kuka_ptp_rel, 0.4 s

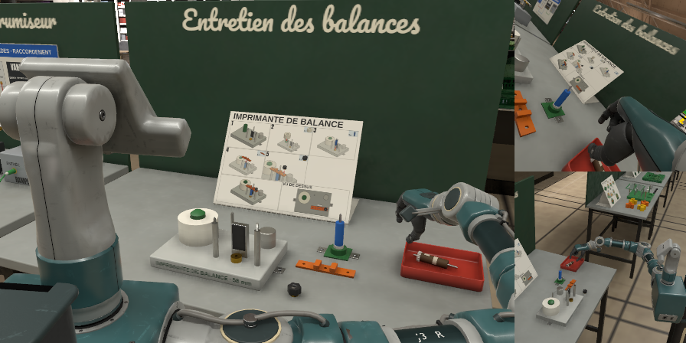R joints 87 80 -82 82 113 -35 -29, 631 -442 115, 43 12 -89, 85 28 45, 25, tips 15 19 124, 15 74 125, 6 43 74, -10 40 66, -21 39 60. Torso joints 558. Base. Camera -319 -221 572, 94 11 -33, 11 -99 0

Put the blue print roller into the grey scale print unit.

PTP_REL {A1 1.25, A2 -0.45, A3 -1.36, A4 6.11, A5 -3.18, A6 0.31, A7 -9.76}
SET_torso({t1 1.4})
